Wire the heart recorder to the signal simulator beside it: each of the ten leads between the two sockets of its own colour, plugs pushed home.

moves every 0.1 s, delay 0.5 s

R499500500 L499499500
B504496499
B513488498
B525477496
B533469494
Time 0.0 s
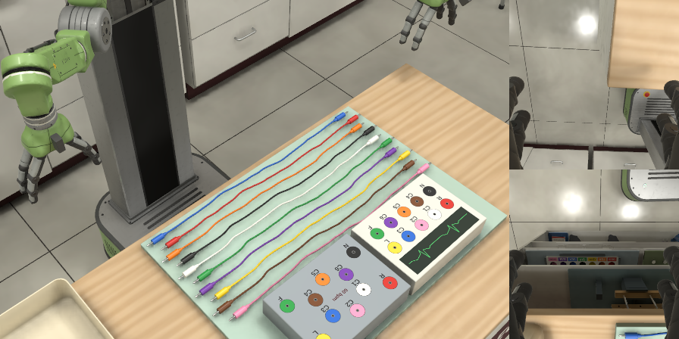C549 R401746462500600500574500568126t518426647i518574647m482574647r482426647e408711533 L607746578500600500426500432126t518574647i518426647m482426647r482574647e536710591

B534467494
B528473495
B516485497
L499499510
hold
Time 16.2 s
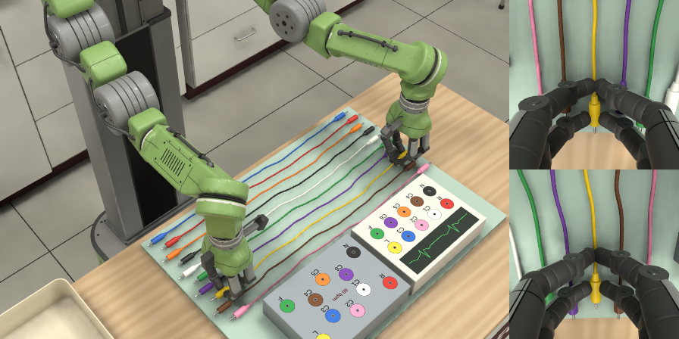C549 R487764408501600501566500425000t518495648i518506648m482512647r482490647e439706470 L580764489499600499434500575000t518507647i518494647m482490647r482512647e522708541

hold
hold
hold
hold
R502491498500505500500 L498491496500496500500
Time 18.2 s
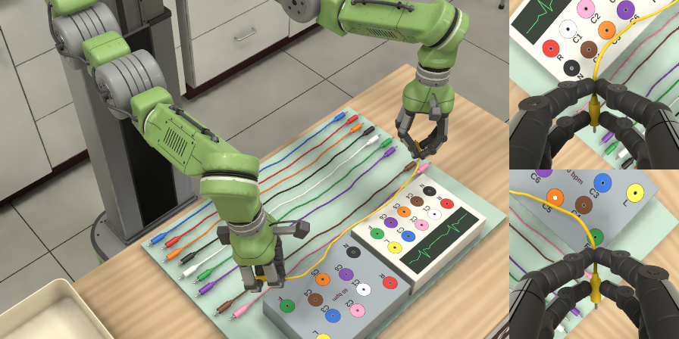C549 R506732390526597495481500402000t518495648i518506648m482512647r482490647e446682456 L580732462500597475400500502000t518507647i518494647m482490647r482512647e527688532

R518489486489522486500 L489489469484480493500
R519493487486520485500 L486494465482484491500
R519504490483514484500e499539519 L481503462479491489500e486513499
R518512493481508483500 L477512460477497487500
R515521497479503482500 L476521464476502485500
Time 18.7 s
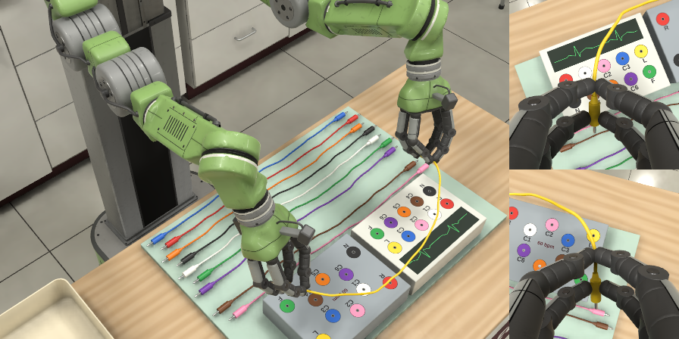C549 R515722380538588472440501420000t518495648i518506648m482512647r482490647e446684459 L579722449519588457408501461000t518507647i518494647m482490647r482512647e520693532

R511524500477501481500 L477526471475504484500
R506528503477499481500 L482529481474504485500
R502528505477499481500 L487532491474503485500
R498528506477500481500 L492532500474502485500
R496528508478500482500 L495531506476500486500
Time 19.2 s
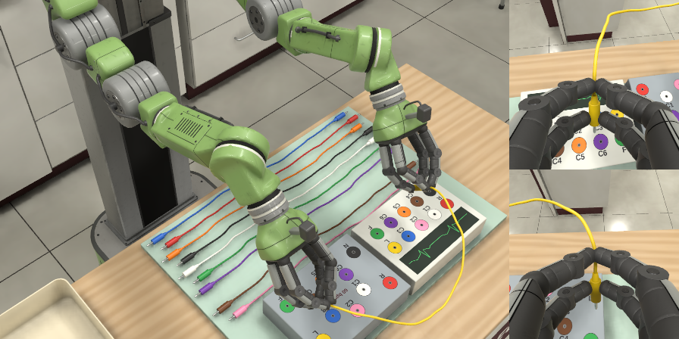C549 R525724374551562441424501435000t518495648i518506648m482512647r482490647e444702469 L570724428540562433414499448000t518507647i518494647m482490647r482512647e507705535

R496522507483500487500 L497525507482500489500
R496514505489500491500 L495517503488502493500
R497508503493500494500 L498511503491501495500
R498505503495500497500
L501502503
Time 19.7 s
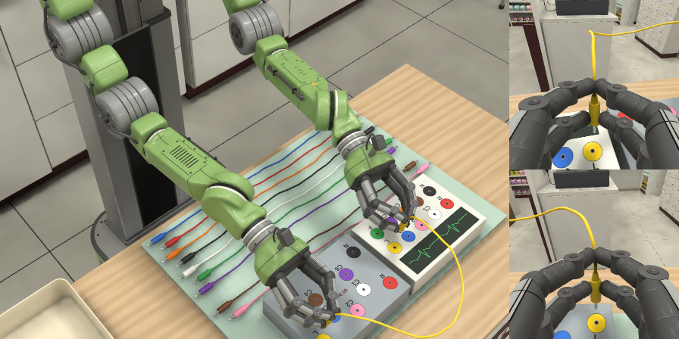C549 R527736375565517426425501434000t518495648i518506648m482512647r482490647e436719480 L565738423548517414413500452000t518507647i518494647m482490647r482512647e499722545

hold
L499500502500499500500
Le500509500
Le500509500
Le500509500
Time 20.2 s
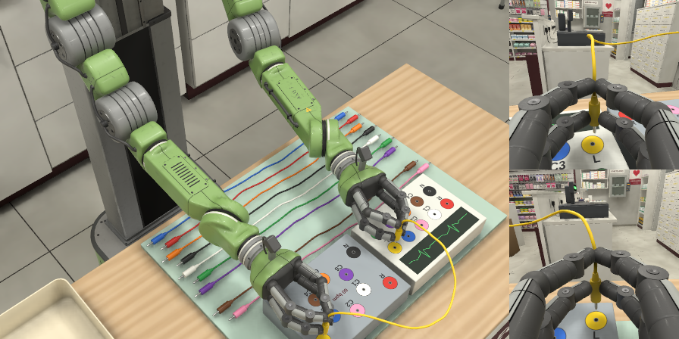C549 R526740376566502425425500434000t518495648i518506648m482512647r482490647e435722480 L564743424547502412412500453000t518507647i518494647m482490647r482512647e498725546

hold
hold
hold
hold
R500505501499500499500 L500504500501499499500
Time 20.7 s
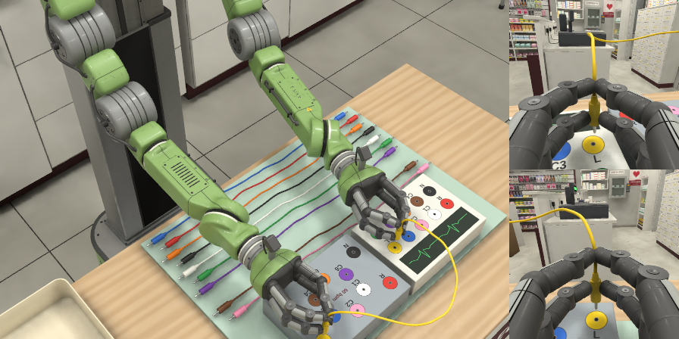C549 R526740376566502425425500434000t518495648i518506648m482512647r482490647e435722480 L564743424548502412412500452000t518507647i518494647m482490647r482512647e498725546

R500510501 L500508500503499498500
R500511501499499499500 L500509500
R500507501 L499508500502500499500
R499507501499500500500 L499507500
R499505501 L499505501
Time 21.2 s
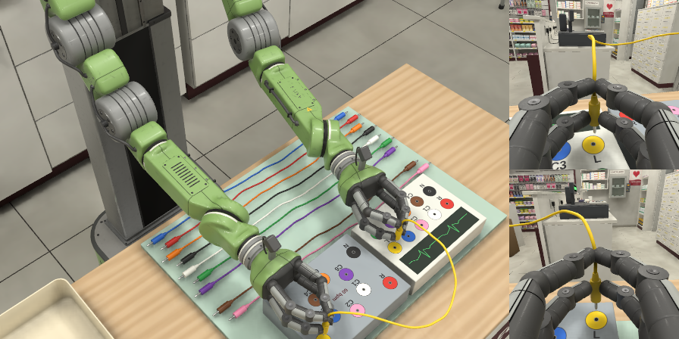C549 R526741376566501425425500434000t518495648i518506648m482512647r482490647e435722480 L564743424548502412412501452000t518507647i518494647m482490647r482512647e498725546

L499503501
R500501501
hold
hold
R499500501
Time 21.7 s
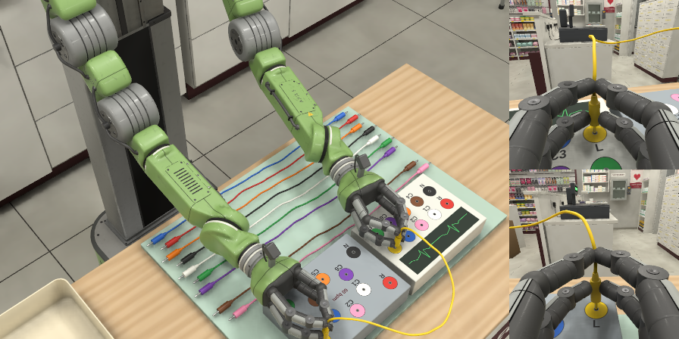C549 R526746376566500425425500434000t518495648i518506648m482512647r482490647e436721479 L564748423548504412412503452000t518507647i518494647m482490647r482512647e499724544

hold
hold
hold
R500503501 L500503501
R500505501 L500505501
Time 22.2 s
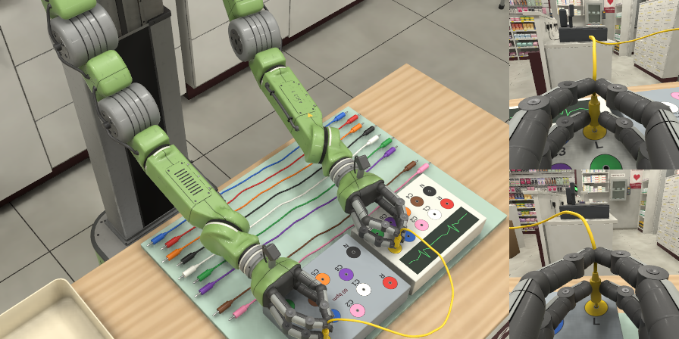C549 R526746376566500425425500434000t518495648i518506648m482512647r482490647e437721478 L564748423548504412412503452000t518507647i518494647m482490647r482512647e499724544

R500507501 L499507501
R499507501 L499507500
R499506501
L500505501
hold
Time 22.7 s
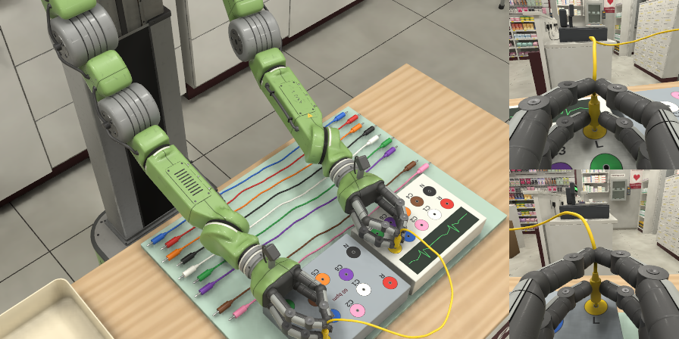C549 R526747376566499425425500434000t518495648i518506648m482512647r482490647e437721478 L564749423548504412412503452000t518507647i518494647m482490647r482512647e499724544

hold
hold
hold
R499503501t500507496i500489494m500490496r500509496 L500502501500500500500t500493497i500509496m500509496r500491496
R499501501500500500500t500499498i500498497m500496498r500502498 L500501501t500500498i500501498m500502498r500497498
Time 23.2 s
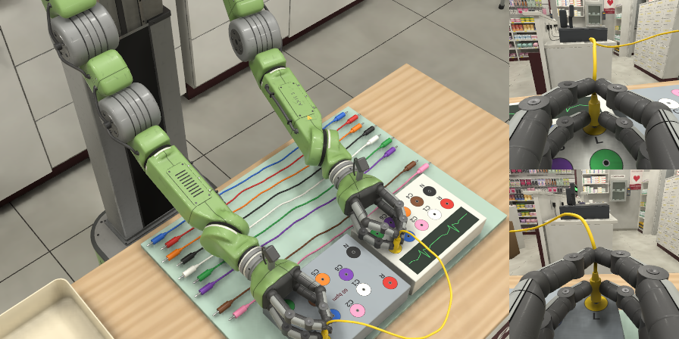C549 R526747376566499425425500434000t518495648i518506648m482512647r482490647e438720477 L564750423548503412412503452000t518507647i518494647m482490647r482512647e500724543

R499500501t500491499i500507498m500503499r500495499 L500500501t500508499i500492499m500496499r500503499
R500500501t500489499i500510499m500504499r500494499 Lt500510500i500489500m500494500r500504500
R501496500501500501500t500489500i500511500m500505500r500494500 L500494500t500509500i500489500m500494500r500504500
R501489499502500501500t500495500i500506500 L500485499499500501500t500504500i500494500
R501487499503500502500m500501500r500499500 L500482499498500502500i500498500m500498500
R500488499503500502500 L499484499499500502500
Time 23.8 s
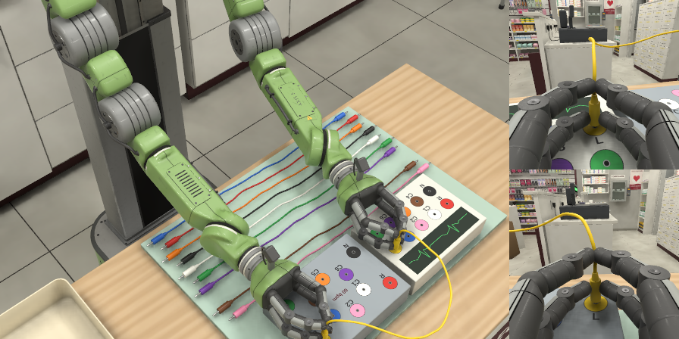C549 R526748376566499425425500434002t518490646i518509646m482513646r482488646e437721478 L564750423548504412412503452003t518511646i518491646m482488646r482514646e499724543

R500491499 L500489499
hold
hold
L499499501499500500500
hold
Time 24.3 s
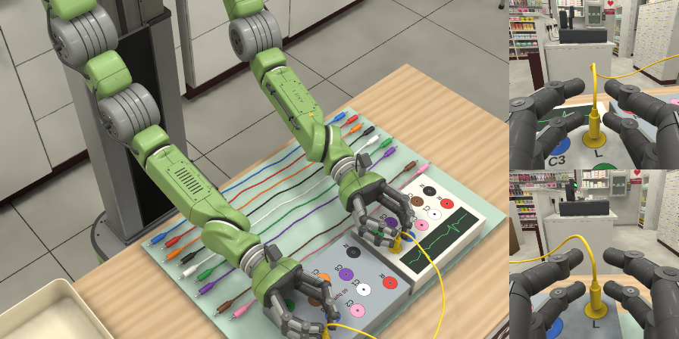C549 R527744375566503425425500434017t518483646i518516646m482517646r482483646e437721479 L564745423548503412412501452017t518517646i518483647m482483647r482517647e499724544

hold
L499499501
hold
hold
hold
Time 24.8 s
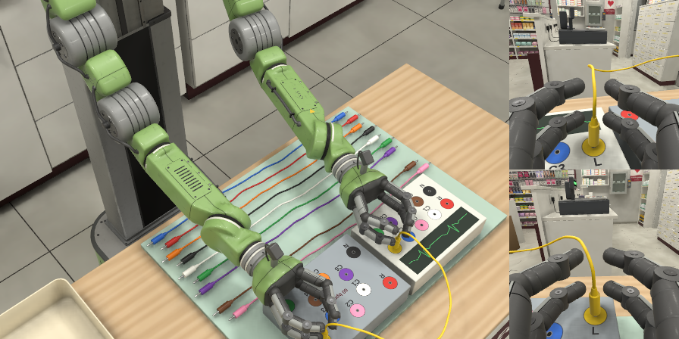C549 R527744375566504425425500434017t518483646i518516646m482517646r482483646e437721479 L565744422548503412412500452017t518517646i518483647m482483647r482517647e499724544

hold
Rt500501500 Lt500499500i500501500m500501500r500499500
R499499502t500505500i500496500m500496500r500504500 L499499501500500501500t500495500i500505500m500505500r500495500
hold
Rt500505500r500504500 Lt500495500i500505500m500505500r500495500
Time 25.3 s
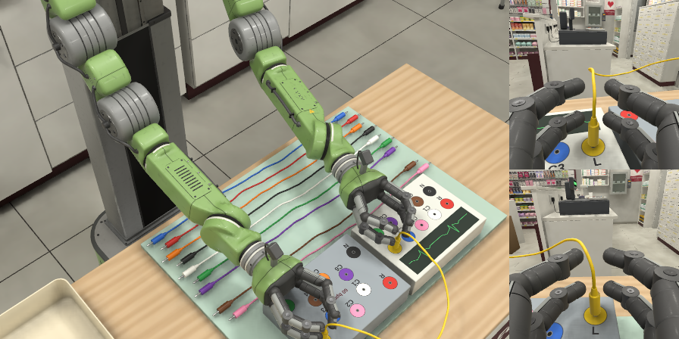C549 R527744375566504425425500434017t518483646i518516646m482517646r482483646e437720479 L564744422548503412412500452017t518517646i518483647m482483647r482517647e499724544

Rt500505500i500496500m500496500r500504500 Lt500495500i500505500m500505500r500495500
Rt500505500i500496500m500496500r500504500 Lt500495500i500505500m500505500r500495500
Rt500505500m500496500r500504500 Lt500495500i500505500m500505500r500495500
Rt500505500i500496500m500496500r500504500 Lt500495500i500505500m500500499r500499500
Ri500496500m500501500r500499500 L499500501t500498499i500505498m500506497r500494497
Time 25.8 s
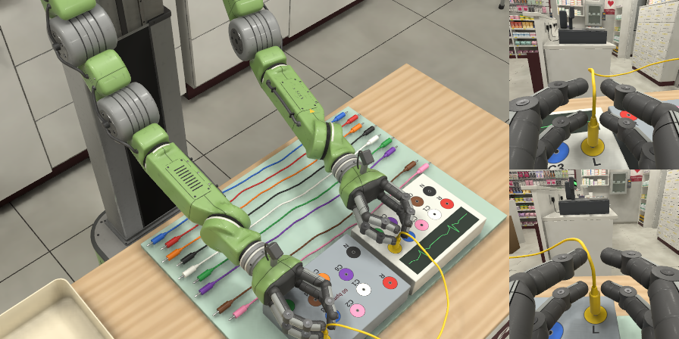C549 R527744375566504425425500434009t518488646i518513646m482513646r482487646e436721479 L564744422548504412412500452008t518512646i518488647m482488647r482513647e499724544

R500500501i500496500m500501500r500499500 Lt500491495i500515492m500517492r500483492
R500501501i500495500 L500501501t500489494i500518490m500520491r500480490
R499502502t500504498i500495498m500493498r500507498 L499503501t500488494i500517491m500520491r500480491
R499504502 L499506502t500481489i500528483m500531482r500469482
R499508502r500507498 L498509502t500478487i500532479m500535478r500465478
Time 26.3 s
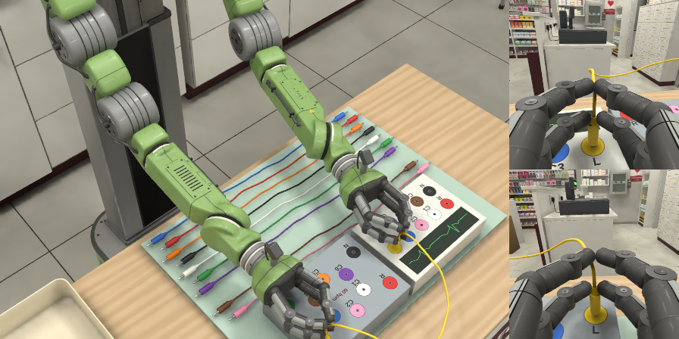C549 R527744375566504425425500434000t518495647i518509647m482511647r482489647e436721479 L564744422548504412412500452000t518506647i518493647m482490647r482509647e499724544

R499513501 L499514503
R499517501500500501500 L498519503t500478487
R499520501 L499521502
R499520501t500512494i500484491m500481491r500518491 L499523502
R499520502t500520488i500472483m500469482r500530482
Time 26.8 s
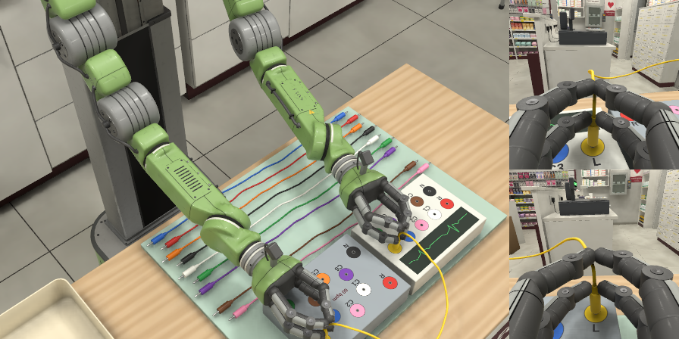C549 R527744375566503425425500434000t518495647i518508647m482510647r482490647e437720478 L564744422548502412412500452000t518505646i518495646m482492646r482508647e499724543

Rt500524485i500467478m500464477r500536477 L499523502
Rt500520488i500472482m500468481r500532481
Rt500514493i500480489m500477488r500522488
R499521501t500520488i500471482m500468481r500531481
Rt500522486i500468479m500465478r500534478
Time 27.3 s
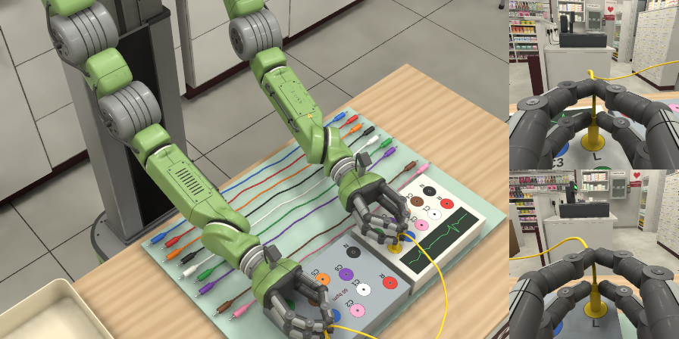C549 R527746375566500425425500434000t518496646i518507646m482510647r482490647e439719476 L564745423548500412412499452000t518505645i518495645m482492646r482508647e500723542

R499519501m500466478r500533478 L499521502t500479487i500531479m500534478r500466478
R499510501502500502500t500514491i500477486m500474485r500525485 L500511501502500501500t500486491i500522486m500525485r500474485
R500502501500500500500t500499498i500495496m500492495r500507496 L500502501501500500500t500500498i500504497m500507496r500493496
R500500501t500488501i500508501m500506500r500493500 L500500501500500500500t500510501i500490501m500493500r500506500
Rt500488501i500510501m500508500r500491500 Lt500511501i500488501m500491500r500508500
Rm500508501r500491501 Lm500491501r500509501
R498498503 L498498503r500507500
R494493508501500501500m500501500r500499500 L495493509502500501500m500498500r500502500
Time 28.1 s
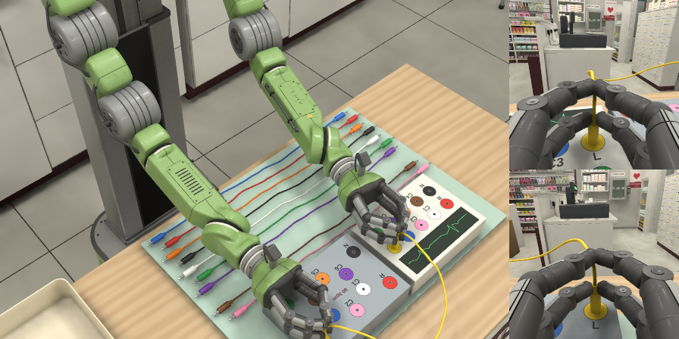C549 R526746375566500425425500434000t518496645i518506645m482509646r482492646e438720477 L564745423548500412412499452000t518505645i518495645m482492646r482509647e500724543

R489490513503500503500r500501500 L492491515504500502500m500501500
R489488513504500504500 L492491514506501503500m500501500r500498500
R492489510505500504500m500499500 L494490510506500503500
R495491507505500504500 L496489507506500503500
R496492505505500504500 L496491506506499503500
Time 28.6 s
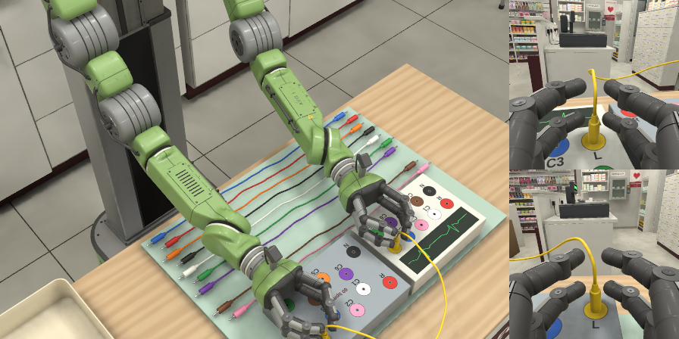C549 R526746376566501425425500434016t518484646i518516646m482518647r482482647e436721479 L564745424548501412412499452017t518517646i518483646m482482647r482518647e498725545

R496491505505500505500 L496491505506499503500
R495490505505500505500 L496491506506500503500
R494490507506500505500 L496489508507501504500
R493489508507500506500 L497488511508500504500
R492488508508500507500 L498488512509499505500
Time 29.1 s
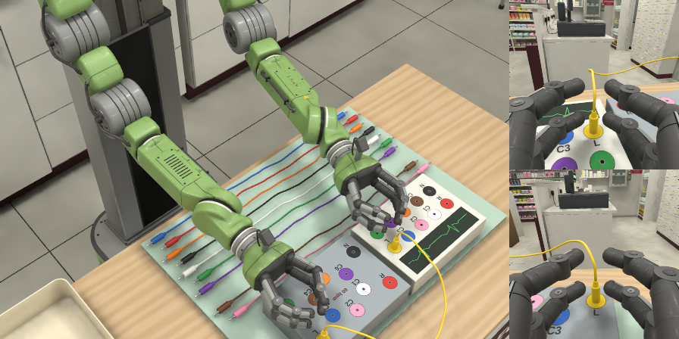C549 R522741381565512425425500434016t518484646i518516646m482517646r482483646e431724485 L561741429547513413412500453017t518517646i518483646m482483646r482516647e495723551

R492489508508500507500 L498490513509499505500
R492489507508500507500 L499489512510499505500
R491489508509501508500 L499489513511499506500
R483486513514501512500 L502485524516497510500
R474484519520501517500 L505484539522496513500
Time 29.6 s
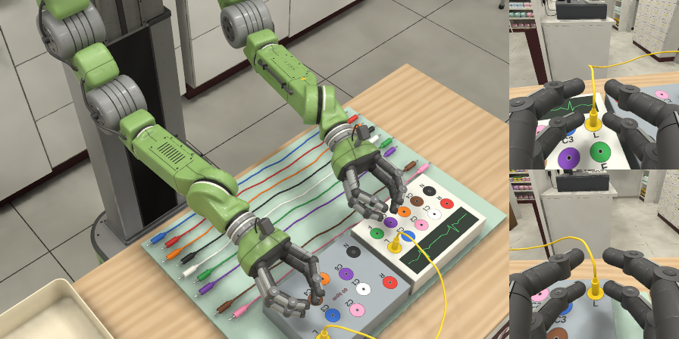C549 R520737383564525427425500434016t518484646i518516646m482517646r482483646e429722488 L560737432546526415412500452017t518517646i518483646m482483646r482516646e494721554

R468486523521496519500 L508487549525500514500
R466494525520490519500 L508495551524507513500
R469503524517482518500 L507503547522514511500
R472507521514478517500 L505508543520519509500
R475511519511475515500 L504511539518522506500
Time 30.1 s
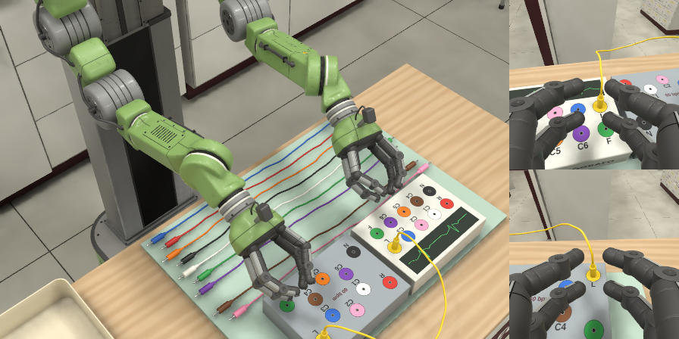C549 R512731390555553436424500435016t518484646i518516646m482517646r482483646e429717487 L560731444543554427414499449017t518517646i518483646m482483646r482516647e495715554

R477513519509473514500 L503512536516524505500
R478514520507472514500 L501513534515525503500
R479514521506472514500 L500514534514526502500
R480515521504472513500 L499515533513526500500
R481516521503471513500 L498516532513526499500
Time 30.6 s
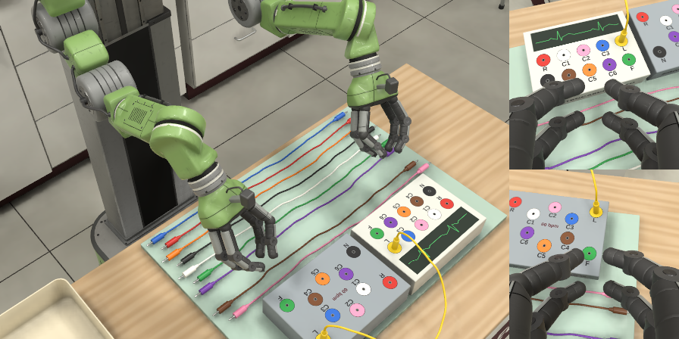C549 R498732401548581465443499418016t518484646i518516646m482517646r482483646e427709482 L562732466519581444406500467017t518517646i518483646m482483646r482516646e502706555

R480516521502471513500 L498516531513526498500
R480516522500471513500 L497516532513526498500
R479517523499472512500 L496517533512526496500
R478518525498472512500 L495517534511525495500
R476518526496472511500 L494518536510525494500
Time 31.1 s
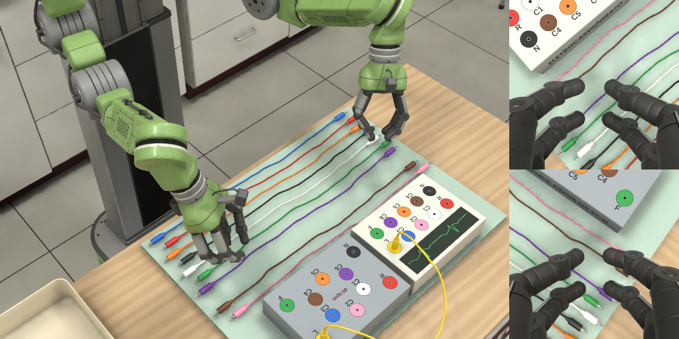C549 R486741413535594497493499400016t518484646i518516646m482517646r482483646e427705479 L562740485495594465401501516017t518517646i518483646m482483646r482516646e508702555

R475519527495472511500 L492519537510524493500
R473521529495476510500e486508528 L489521538509521493500
R473521529496481508500 L486522536507516494500
R477519525497489504500 L486519529504509497500
R483514518 L487515519
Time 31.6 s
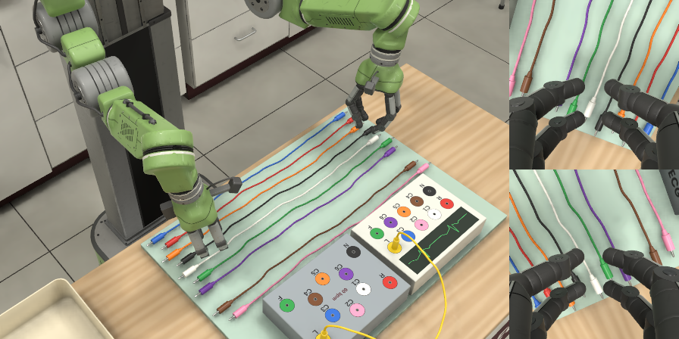C549 R475749423515599506538500408016t518484646i518516646m482517646r482483646e425707484 L561748500491599486416500554017t518517646i518483646m482483646r482516646e507704557

R491507510 L492507509
L497503503500499500500
hold
hold
L499499501
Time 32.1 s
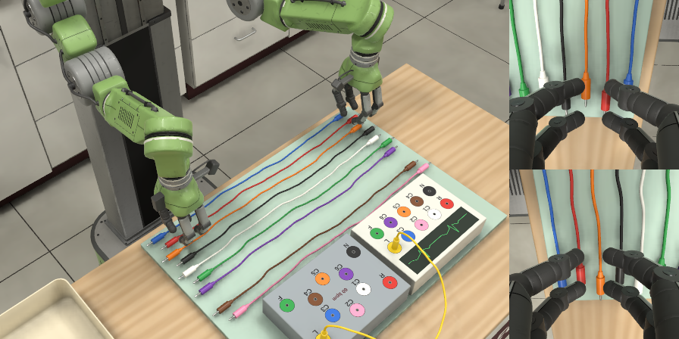C549 R463759437502600501566499425016t518484646i518516646m482517646r482483646e417713498 L555759518498600499434500576017t518517646i518483646m482483646r482516646e496711566

hold
hold
R498505500 L499504501
R498510500 L499510500
R499513500 L499513500
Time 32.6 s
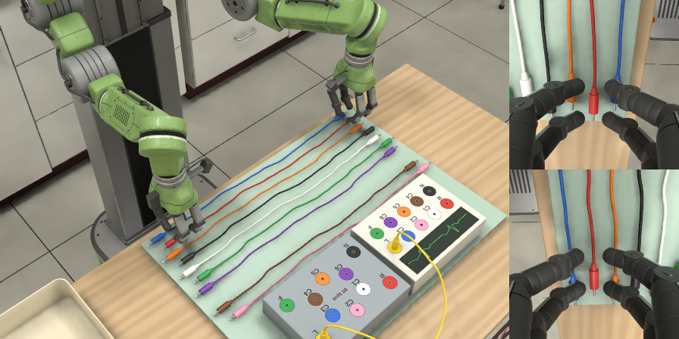C549 R461760438501600501566500425016t518484646i518516646m482517646r482483646e417713499 L554760519498600499434500575017t518517646i518483646m482483646r482516646e495712567

R499512501 L499511500
R499511501 L499510501
R499509501500500500500 L499509501
R499505501
L499503501i500500501
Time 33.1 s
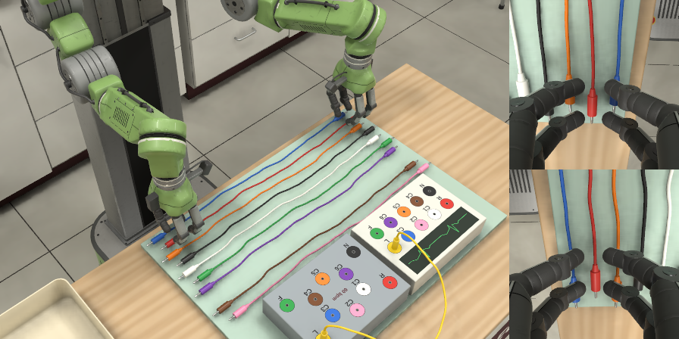C549 R461763438501600501566500425016t518484646i518516646m482517646r482483646e416715499 L554763519498600499434500575017t518517646i518483646m482483646r482516646e495713567

Lt500501501r500502501
hold
L499503501i500499501r500503501
Rr500500501 Li500498501
Lt500502501m500499501
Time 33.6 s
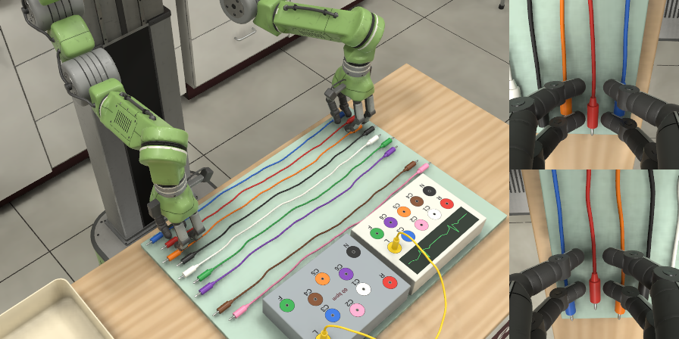C549 R461766438501600501566500425016t518484646i518516646m482517646r482484646e416716500 L554766519499600499434500575016t518516646i518484646m482484646r482515646e495714567

Rt500501500 Lt500500501i500500501m500500501r500501501
Rt500504500i500496500m500496500r500504500 Lt500495500i500505500m500504500r500497500
Lr500496501
Rt500504500r500505500 Lt500494499i500506499m500505500
Rt500504500i500496500m500495500 Lt500495500i500506500r500495500
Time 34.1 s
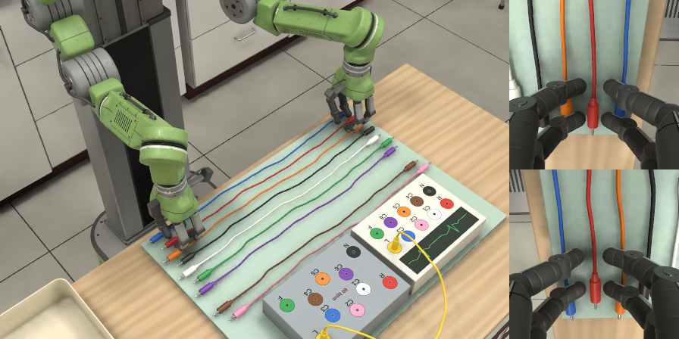C549 R461766438501600500566500425016t518484646i518516646m482517646r482484646e416716500 L554766519499600499434500575015t519516647i518485647m482484646r482515646e495714567

Rt500504500i500496500m500495500r500505500 L500503500500500500500t500495500i500505500m500505500r500495500
Rt500504500i500496500m500495500r500505500 Lt500496500i500505500m500499500r500494500
Rt500504500i500496500m500494499r500506499 Lt500495500i500506500m500499500
Rt500504500i500496500m500493499r500507499 Lt500494500r500498500
Rt500504500i500496500m500494499 Lt500494499i500507499r500499499
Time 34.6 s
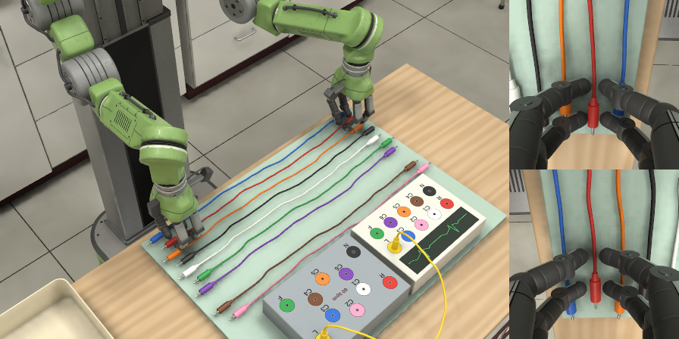C549 R461766438501600500566500425007t518489646i518512646m482515647r482485647e416716500 L553766519499600499434500575003t519510646i518491646m482487647r482513647e495714567

Rt500505500i500495500m500499500r500501500 Lt500496498i500506498m500503499r500495498
Rt500506500i500494500 Lt500492496i500511495m500509497r500489496
Rt500506499i500493499 Lt500490495i500513494m500512496r500487496
Rt500505497i500494497m500494498r500506498
R500505500t500510495i500488494m500488496r500512496 Lr500489496
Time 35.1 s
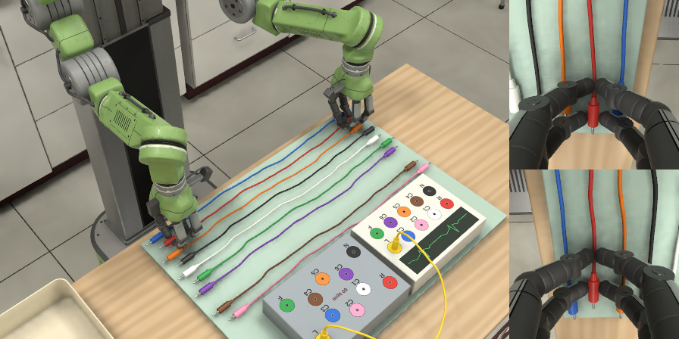C549 R461766438501600501566500425000t518493647i518508647m482511647r482486647e416716500 L553766519499600499434500575000t519507648i518493648m482486647r482512647e495714567

Rt500510495i500487494m500487495r500513495
hold
hold
hold
hold
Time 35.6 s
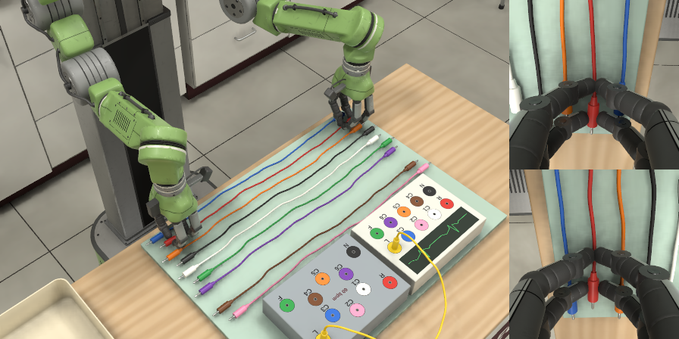C549 R461766438501600501566500425000t518495647i518507648m482509647r482486647e416716499 L554766519499600499434500575000t519507648i518494648m482488647r482510647e495714567

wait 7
R500499501 L499499500
R501492501 L498492499
R502486502r500512496 L497485498
R501482503 L497482499
R500487503 L497487501
L498493501
R500499501
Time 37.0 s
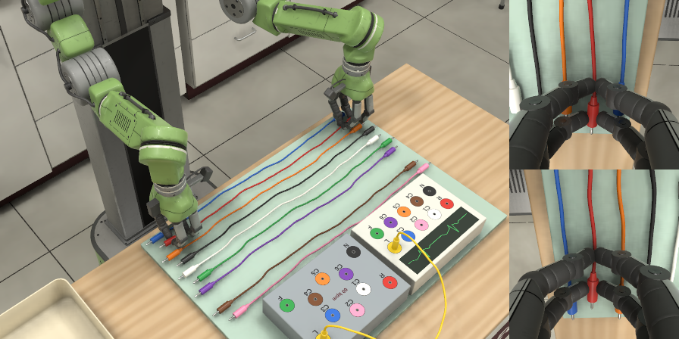C549 R461764438501600501566500425000t518495647i518507648m482509647r482487647e416715499 L554764518499600499434500575000t519507648i518494648m482488647r482510647e495714567

hold
hold
hold
hold
R505493498500503500500 L502494496500497500500
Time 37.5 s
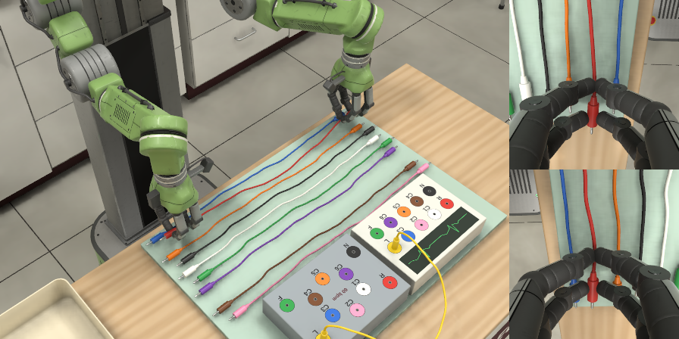C549 R461760439501600501566500425000t518495647i518507648m482509647r482487647e417713499 L553760518499600499434500575000t519507648i518494648m482488647r482510647e495712567

R512487494500506500500 L507487490500493500500
R523478487500511500500 L513478481500488500500
R531473482501515499500 L517473474499483501500
R539468477502518497500 L522469468497478502500
R542469475502521495500 L525470466495476503500
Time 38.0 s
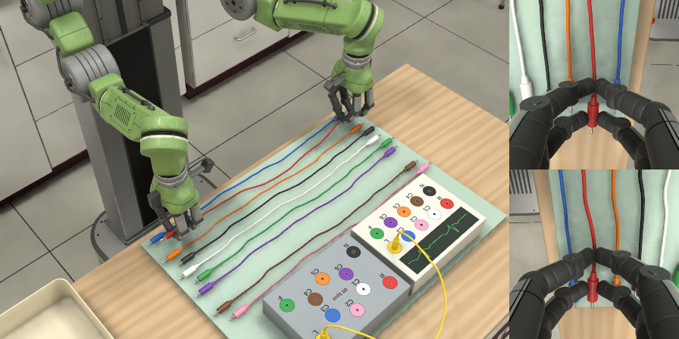C549 R463759438501600501564500423000t518495647i518507648m482509647r482487647e417712499 L553759517499600499432500573000t519507648i518494648m482488647r482510647e495711566

R543471474502523493500e527478469 L525471467493475503500
R541473474502523491500e524482471 L524474468492474503500
R540475475502523490500 L523475469490474502500e521485484
R539477475501523489500 L523476470490474501500
R538479475500523489500 L523478471489474500500
